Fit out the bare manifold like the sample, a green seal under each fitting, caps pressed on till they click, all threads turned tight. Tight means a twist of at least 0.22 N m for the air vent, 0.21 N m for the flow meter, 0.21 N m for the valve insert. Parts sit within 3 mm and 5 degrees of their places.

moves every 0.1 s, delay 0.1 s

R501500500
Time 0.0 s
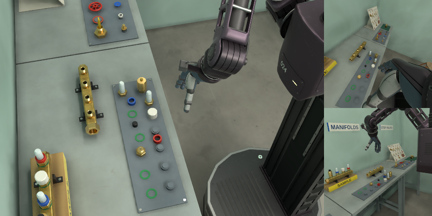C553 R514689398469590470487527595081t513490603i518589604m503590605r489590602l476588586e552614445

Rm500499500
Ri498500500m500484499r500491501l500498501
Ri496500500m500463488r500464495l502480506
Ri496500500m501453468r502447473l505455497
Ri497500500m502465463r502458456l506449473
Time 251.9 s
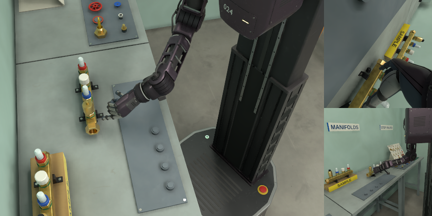C553 R460762446422542546461525411061t512489603i513590604m506537562r492534556l482533550e525718506

R499516500510493508500
R500511499506495505500
R500506499503498503500
R500502499501499501500
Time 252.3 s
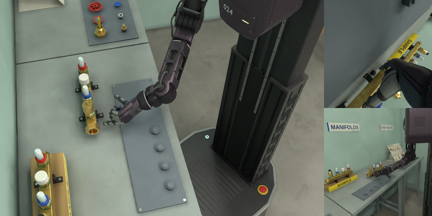C553 R459768446414526543466533412061t512489603i513590604m506537562r492534556l482533550e524719503

hold
R500500500
hold
hold
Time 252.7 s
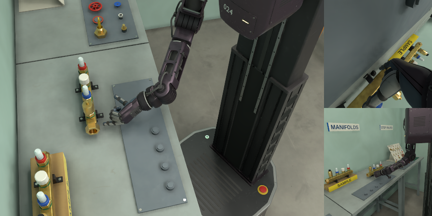C553 R459768446413526543466533412061t512489603i513590604m506537562r492534556l482533550e524719503

hold
R501502498500505500500
R502504496499511500500
R500504494498514499500
R498504492498516499500
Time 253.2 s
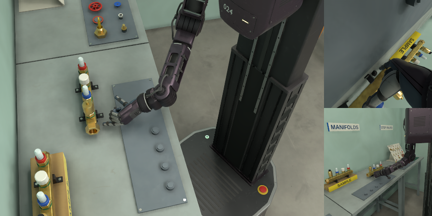C553 R459769446417526549460532414061t512489603i513590604m506537562r492534556l482533550e525719500

R495504493498516500500
R494504493498515500500
R492503495498511500500
R491501497499507500500
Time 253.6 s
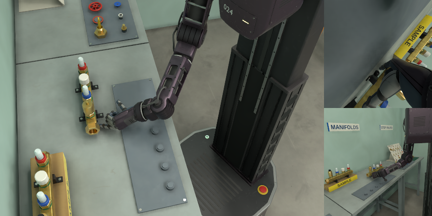C553 R458771443430529565442530425061t512489603i513590604m506537562r492534556l482533550e525720487

R490500499
R490500500
R492501500
R494500500
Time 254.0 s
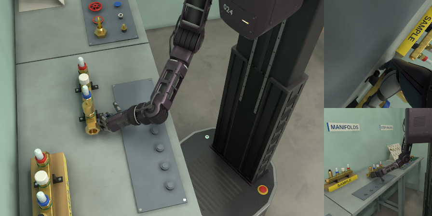C553 R453772443434529569437529428061t512489603i513590604m506537562r492534556l482533550e522720482

hold
R499500500
R500500500
hold
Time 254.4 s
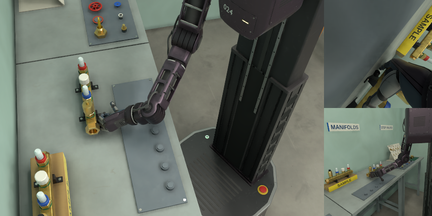C553 R452772443434529569437529428061t512489603i513590604m506537562r492534556l482533550e521719482

hold
R500500501
R500500503
R501500503
R501500503
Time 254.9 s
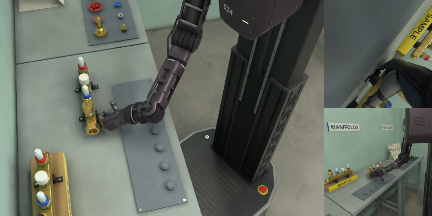C553 R451772444434529569437529428061t512489603i513590604m506537562r492534556l482533550e521719483

R502500502
R503500502
R504499502
R504499502
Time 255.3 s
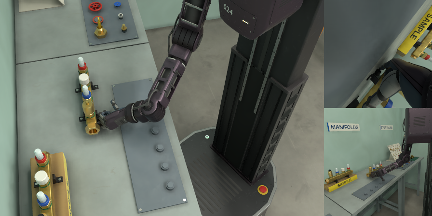C553 R452772445434529569437529428061t512489603i513590604m506537562r492534556l482533550e522720484

R505500501
R506500500
R506500500
R506500500
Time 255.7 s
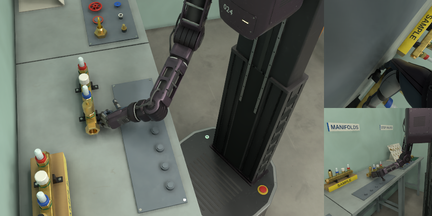C553 R454772446434529569437529428061t512489603i513590604m506537562r492534556l482533550e523720485

R506500501
R507499501
R506499502
R505500502
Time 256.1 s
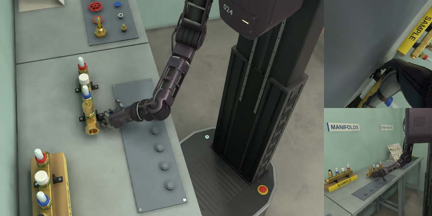C553 R456772447434529569437529428061t512489603i513590604m506537562r492534556l482533550e525720486

R504500501
R503500501
hold
hold
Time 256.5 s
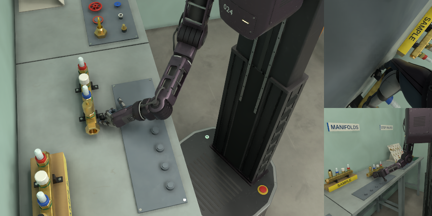C553 R458772448434529569437529428061t512489603i513590604m506537562r492534556l482533550e526720488

hold
R500500498497504498500
R500499497493509496500
R500499496491511496500
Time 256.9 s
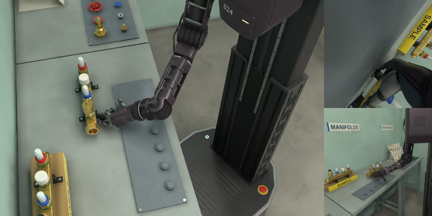C553 R458772447439534572434528430061t512489603i513590604m506537562r492534556l482533550e526720486

R499500497491512496500
R499500499492511497500
R500500501493509498500
R501500502495507499500
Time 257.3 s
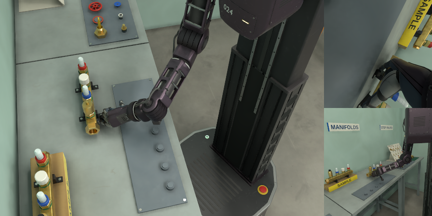C553 R458773447452546575425523438061t512489603i513590604m506537562r492534556l482533550e527720482

R503500502496504500500
R505500502497502500500
R506500502498501499500
R506500502i499499500
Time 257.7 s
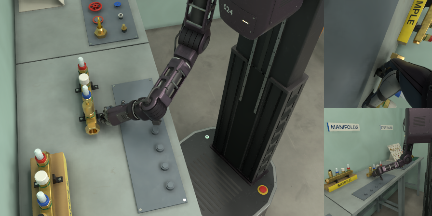C553 R459773448456550575422521441061t512489603i513590604m506537562r492534556l482533550e528720483

R506500502
R506500502e501501506
R505500502
R505500502
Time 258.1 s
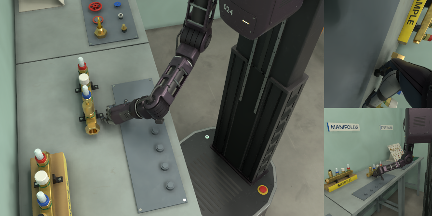C553 R461773449456550575422521440061t512489603i512589604m506537562r492534556l482533550e529721484

R505499502
R504499501
R503500500
R502500500
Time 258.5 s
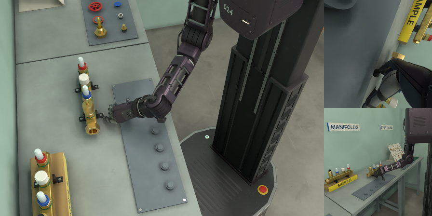C553 R463773450456550575422521441061t512489603i512589604m506537562r492534556l482533550e530721486

hold
hold
hold
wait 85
R500498498499500500500t500502501i500497501
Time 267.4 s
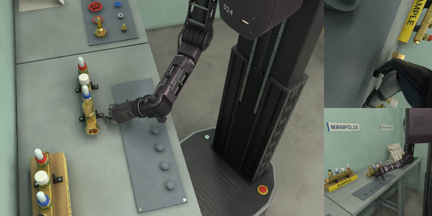C553 R463773450456550575422521441061t512489603i512589604m506537562r492534556l482533550e530721486

R500496497498501501500t500512501i500482502
R500495495497502501500
R500494493496502501500t500513500i500487500
R500493492495503500500t500511500i500490500
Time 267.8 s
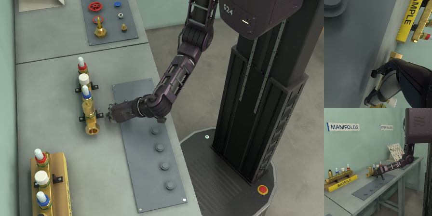C553 R463771449457552574421519441041t512500605i512572606m506537562r492534556l482533550e530721486

R500493492495503500500t500512500i500494500
R500494491494503501500t500511500i500495500
R500496491494503501500t500501500i500497500
R500499491495504501500t500504500i501491499m500500499r500500499l500500499
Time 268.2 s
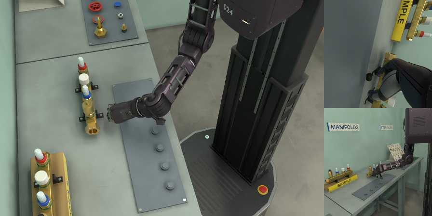C553 R463769445460558571419513443024t512514605i512565605m506537562r492534556l482533550e531721484

R500501491495503501500t500499500i500498500m499500500r499500500l501500500
R500502492495503501500t501507499i501494499r500500499l500500499
R500502494496502501500t500502500i500502500m500500501r500500501l500500501
R500502496497502500500r500500501
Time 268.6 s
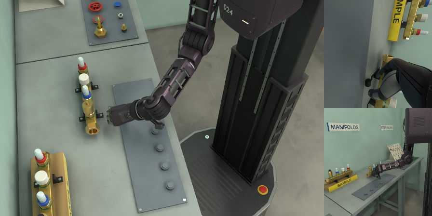C553 R463770442463563569416508447019t513516604i513559605m505537562r492534555l482533550e531720481

R500501497498501500500r500500501
hold
R501500498r500500499l500500499
hold
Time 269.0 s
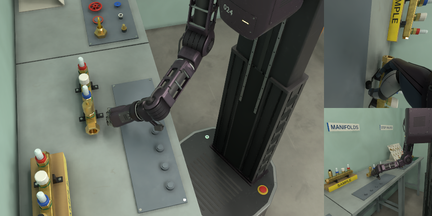C553 R462770441463564567415507447020t513516605i513562605m505537563r492534556l482533551e531720480

hold
hold
R499502501500502499500
R498503503501504498500e492499498
R497505504502506497500
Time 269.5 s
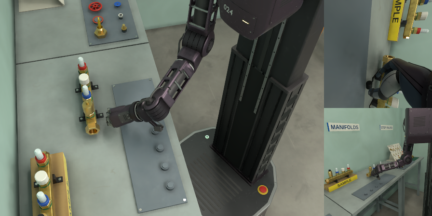C553 R462771442466564569414508450021t513516605i513562605m505537563r492534555l482533550e529720479

R497506506502507496500
R497506505502506496500
R497506505502505496500e490498495
R498504504501504498500e493499497
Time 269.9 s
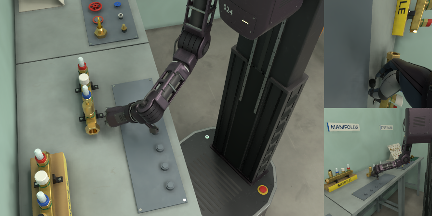C553 R461773444476564573411515458021t513516605i513562605m505537563r492534555l482533550e526719476

R499503504501502499500e499500498
R500502502
R500502501
hold
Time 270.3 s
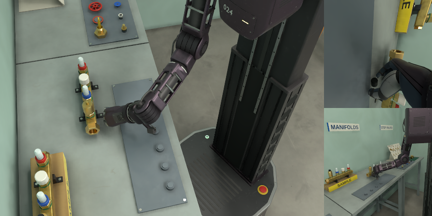C553 R460774445478563574410516460021t513516605i513562605m505537563r492534555l482533550e525719476

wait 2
Rt500506500i500496500
hold
Rt500505500i500496500
Rt500505500i500496500
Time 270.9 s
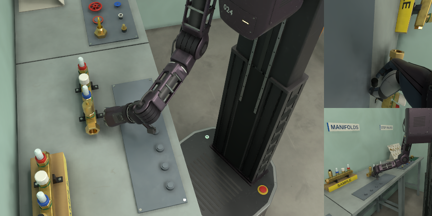C553 R460775445478563574410516459014t513521605i513558605m505537563r492534555l482533550e525719476

Rt500505500i500496500
Ri500496500
Rt500505500i500496500
Rt500505500i500496500
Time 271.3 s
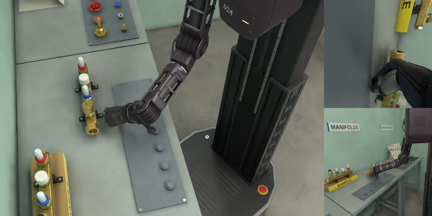C553 R460775445478563574410516459008t512525605i513554605m505537563r492534555l482533550e525719476

Rt501503499i500499499
Rt501507498i501494498m500500499r500500499
Rt502511496i502489497m500500497r500500497l501500498
Rt502513496i502488497
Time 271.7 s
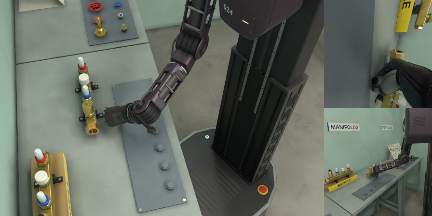C553 R460775445478563574410516459006t512527605i513553605m505537562r492534555l482533550e525719476

Ri502488496m500500497
Rt501507498i501492498m500500497r500500498l501500498
Rt501506498i501493498r500500498
Rm500500497r500500498l500500498
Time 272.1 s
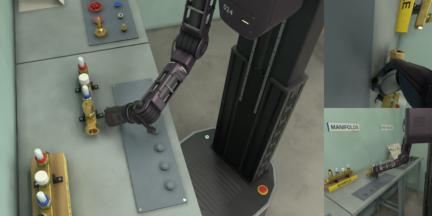C553 R460775445478563574410516459005t512527604i513553605m506537558r492534552l483533547e525719476

Rr500501498
Rm500500498l500501499
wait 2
R501499500
R501497500499500500500
R501494500497500499500
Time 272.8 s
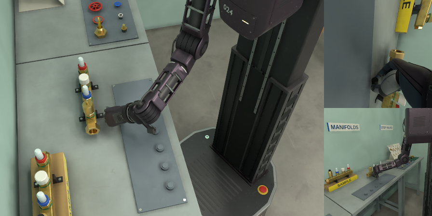C553 R460774445478564574410516459005t512527604i513553605m506537555r492534550l482534545e526719476

R502492501492500497500
R503490503485501495500
R504487504479502493500
R505486506475503492500
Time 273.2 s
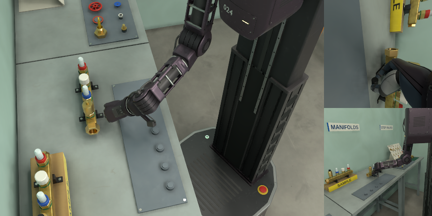C553 R462771446484579560410514458005t512527604i513553605m506537555r492534550l482534545e529721483

R507488506474503491500t502508498i501492498r500501499l500501499
R508490507473503491500t502510497i501491497m500501499
R509492508473502491500t502511497i501489497m500501498r500501498l500501498e502497541
R510495508473502491500t501507498i500494498e492494551
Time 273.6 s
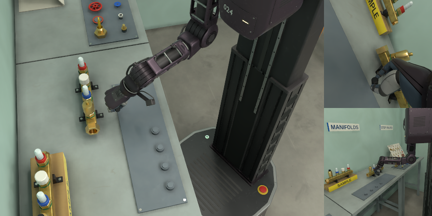C553 R465767448496595530410509457005t513527604i513553605m506538555r492535549l482535544e534721491

R511497508473502490500i501493498e495491549
R511500509473503490500t501509498i501491498e504490540
R511502508473503490500t501510497i501490497
R511504507473502490500t501509498i501491497
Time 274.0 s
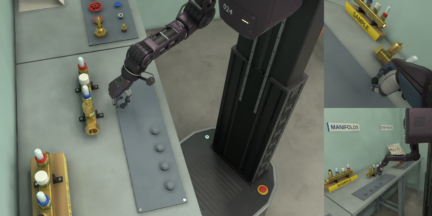C553 R470767451512598486410505457005t513527604i513553605m506538553r492535547l482535543e534716514

R510505506473502491500t501507498i501493497
R508507506472502490500i501493498m500500501l500500501
R506508505475502491500t501509498i501492498
R503508503480502493500t501511497i502490497m499500500
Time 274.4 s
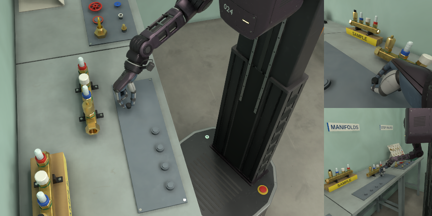C553 R473768452522586454409501458006t513527604i513553605m506538554r492536547l482535543e532712524

R502508502487502495500t501512496i502488496m500500499l500500499
R501506501t501507498i501492498
R501504500t501506498i501493498
Rm500500501r499500501l501500501
